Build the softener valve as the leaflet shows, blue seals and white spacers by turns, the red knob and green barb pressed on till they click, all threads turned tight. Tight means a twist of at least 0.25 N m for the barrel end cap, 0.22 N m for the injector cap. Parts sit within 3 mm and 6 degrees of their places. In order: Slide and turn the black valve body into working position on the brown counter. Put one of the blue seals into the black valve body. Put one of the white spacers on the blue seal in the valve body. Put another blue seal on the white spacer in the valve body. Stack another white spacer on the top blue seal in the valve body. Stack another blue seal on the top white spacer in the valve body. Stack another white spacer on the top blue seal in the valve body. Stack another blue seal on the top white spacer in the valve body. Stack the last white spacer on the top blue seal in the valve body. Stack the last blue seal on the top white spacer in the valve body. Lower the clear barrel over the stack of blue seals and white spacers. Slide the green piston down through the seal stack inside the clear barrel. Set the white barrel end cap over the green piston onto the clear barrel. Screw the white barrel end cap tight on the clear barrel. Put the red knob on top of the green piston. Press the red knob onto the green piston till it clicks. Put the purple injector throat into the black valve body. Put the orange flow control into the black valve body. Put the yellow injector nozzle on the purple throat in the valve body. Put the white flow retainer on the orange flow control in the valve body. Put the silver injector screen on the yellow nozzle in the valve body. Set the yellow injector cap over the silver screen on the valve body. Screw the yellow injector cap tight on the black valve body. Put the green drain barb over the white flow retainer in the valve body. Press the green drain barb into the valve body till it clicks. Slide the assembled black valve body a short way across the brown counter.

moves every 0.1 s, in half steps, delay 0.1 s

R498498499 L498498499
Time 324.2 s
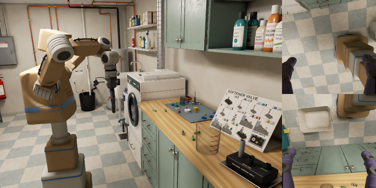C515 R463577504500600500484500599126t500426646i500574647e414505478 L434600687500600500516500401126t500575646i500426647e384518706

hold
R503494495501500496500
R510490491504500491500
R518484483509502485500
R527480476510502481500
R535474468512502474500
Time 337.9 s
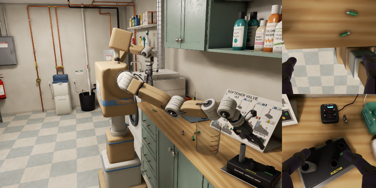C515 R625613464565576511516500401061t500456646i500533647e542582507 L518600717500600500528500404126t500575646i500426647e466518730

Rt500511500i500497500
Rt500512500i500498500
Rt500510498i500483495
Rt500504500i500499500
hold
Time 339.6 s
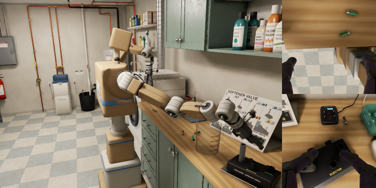C515 R624614463568572512517500402041t500471646i500528647e542584508 L518600717500600500528500404126t500575646i500426647e466518730

R484534479503498481500
R490544486503500487500
R492552494502500491500
R496554499
R496550501
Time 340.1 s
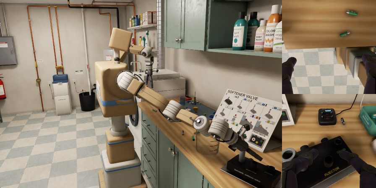C515 R622626459578561515518500402041t500471646i500528647e539588507 L518600717500600500528500404126t500575646i500426647e466518730

R496542501
R497532503
R497524503
R496516501
R496508501
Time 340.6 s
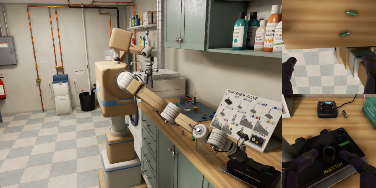C515 R622636459578561515518500402041t500471646i500528647e536590504 L518600717500600500528500404126t500575646i500426647e466518730

R496502501
hold
hold
Rt500506500i500495500
hold
Rt500506500i500495500
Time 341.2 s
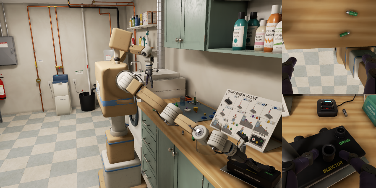C515 R622637459578561514518500402036t500474646i500526647e535591504 L518600717500600500528500404126t500575646i500426647e466518730

Rt500506500i500495500
Rt500506500i500495500
Rt500506500i500495500
Rt500501500i500495500
Ri500494500
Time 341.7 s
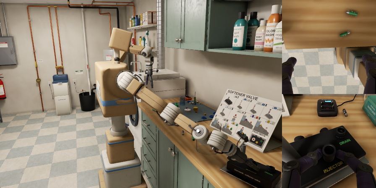C515 R622637459578561515518500402022t500481647i500520647e535591504 L518600717500600500528500404126t500575646i500426647e466518730

R498496501t500515494i500480492
Rt500529485i500463478
Rt500539476i500452464
R495496503498502501500t500537477i500453465
R491494504
R485494506500506500500t500536478
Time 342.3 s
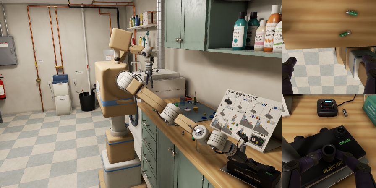C515 R622638459578562514518500402017t500483645i500517646e536591504 L518600717500600500528500404126t500575646i500426647e466518729

R478494510500508500500t500535479
R471496514500512500500
R470496518500512500500t500527483
R470498520500514500500t500518489i500462471
R465496515501514502500i500461470
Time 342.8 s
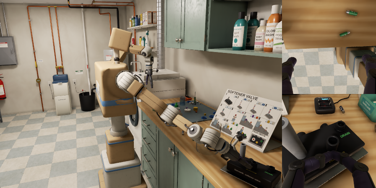C515 R616637461578562507509500400000t500500638i500508643e537597516 L518600717500600500528500404126t500575646i500426647e466518729

R468496510501512502500t500489508i500502504
R483496505500506500500t500491508
Ri500500502
Rt500500503i500497501
Rt500499500i500501500
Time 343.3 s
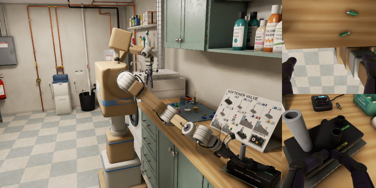C515 R611637463578562501501500400002t500491646i500509646e537601524 L518600717500600500528500404126t500575646i500426647e466518730

Rt500485500i500516500
R499496498499498498500t500481500i500519500
R500498494501494496500t500485500
R504498491500492494500i500508500
R505498488500490494500
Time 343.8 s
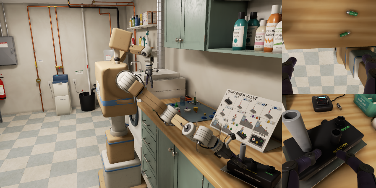C515 R611637462579561502503500400032t500475646i500524647e537600523 L518600717500600500528500404126t500575646i500426647e466518730

R506498490500490494500
R505498488500488494500
R507498488500488494500
R507498488500490494500
R506496490500490494500
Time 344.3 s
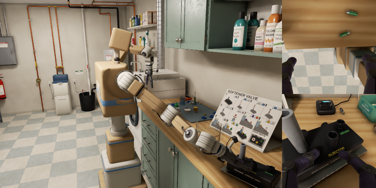C515 R613638459582557511513500401037t500473646i500526647e537596513 L518600717500600500528500404126t500575646i500426647e466518730

R508496492500492494500
R512496497501494496500
R515496500501496498500
R517496504
R520496505
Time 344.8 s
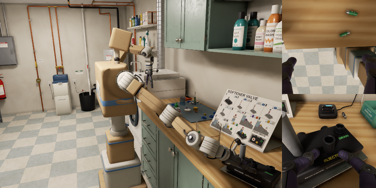C515 R617638458583553517520500402037t500473646i500526647e534593505 L518600717500600500528500404126t500575646i500426647e466518730

R520494507
R518494506
R516496506
R514496505
R507496504
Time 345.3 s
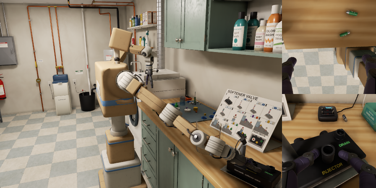C515 R623638459583553517520500402037t500473646i500526647e534590501 L518600717500600500528500404126t500575646i500426647e466518730

R503494503
hold
hold
Rt500503500i500498500
Rt500505500i500495500
Rt500505500
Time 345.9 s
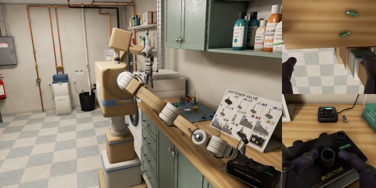C515 R625638459583553517520500402036t500474646i500526647e534589499 L518600717500600500528500404126t500575646i500426647e466518730

Rt500505500i500495500
Rt500505500i500495500
Rt500505500i500495500
Rt500505500i500495500
Rt500500499i500495500
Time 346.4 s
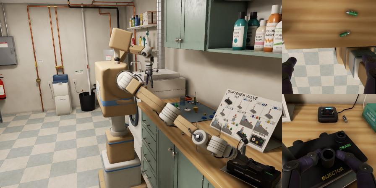C515 R625638459583553517520500402021t500481646i500519647e534589500 L518600717500600500528500404126t500575646i500426647e466518730

R496496501t500499500i500495500
Ri500495500
Ri500495500
Rt500511496i500487494
Rt500521491i500474486
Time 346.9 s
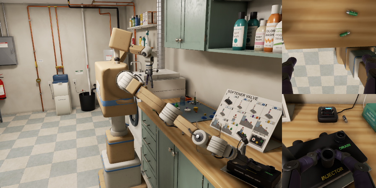C515 R625638459583553517520500402016t500481647i500513647e534589499 L518600717500600500528500404126t500575646i500426647e466518730

Rt500522489i500471483
Rt500524488i500467479
R490494501t500526486i500462474
R487492499500502500500t500528483i500458468
R481492499500504500500t500530480i500454462
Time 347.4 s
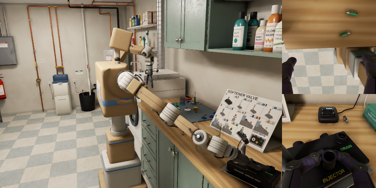C515 R626638460583553517520500402006t500488644i500511646e534589500 L518600717500600500528500404126t500575646i500426647e466518730

R477492500500504500500t500532478i500451456
R468492498500506500500t500529479i500455458
R463490499500508500500t500527481i500457460
R459490502501508502500
R458492505501508502500t500487506i500501503
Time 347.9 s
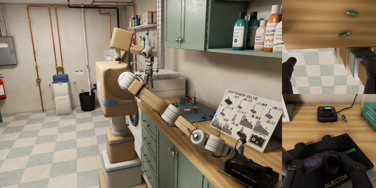C515 R623638461584553513516500401000t500497640i500505644e536593507 L518600717500600500528500404126t500575646i500426647e465518730

R458492507501510502500t500489506i500499502
R457494511501510502500t500506498i500477487
R457494511501512502500t500526484i500452462
R460498513501512502500t500534474i500439442
R454496514501512502500t500530477
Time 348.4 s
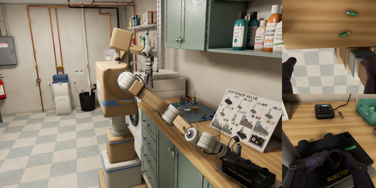C515 R617638461584554506508500400004t500495642i500516650e538597517 L518600717500600500528500404126t500575646i500426647e465518730

R453494516501512502500t500527479i500442446
R452494515501512502500t500523483i500449452
R458494515501512502500
R461494516501512502500
R459494517500512500500
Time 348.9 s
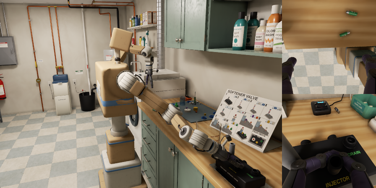C515 R609638463583555498498500400000t500501639i500508646e539599528 L518600717500600500528500404126t500575646i500426647e465518730

R459494517500510500500i500449451
R459494517501510502500
R465494515501510502500
R472494513501508502500
hold
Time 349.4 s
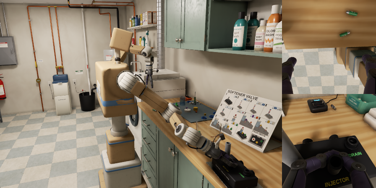C515 R603638465583556492490500400000t500501639i500508646e539600535 L518600717500600500528500404126t500575646i500426647e465518730

hold
R489494507
hold
hold
hold
